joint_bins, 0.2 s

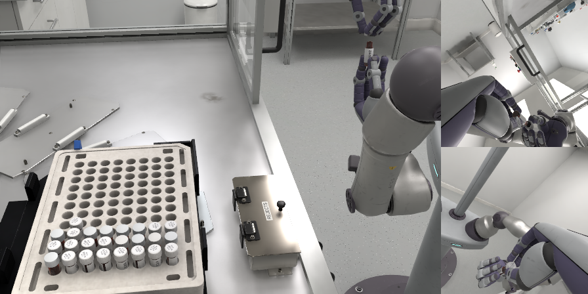R joints -45 51 38 35 112 -101, 342 144 317, -9 20 -98, -91 37 16, 10, tips 16 36 136, 23 62 138, 6 63 138, -12 58 134. L joints 29 47 135 80 104 -6, 332 162 251, 17 -29 94, -32 89 33, 1, tips 17 -43 136, 24 -65 139, 6 -55 137, -12 -55 134. Camera 402 1014 617, 21 -80 -57, -97 -25 0

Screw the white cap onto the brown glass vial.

128 127 132 127 125 126 0 128 128 128 128 128 128 128 128 128 128 128 128 128 128 128 128 128 128 1 128 128 128 128 128 128 128 128 128 128 128 128
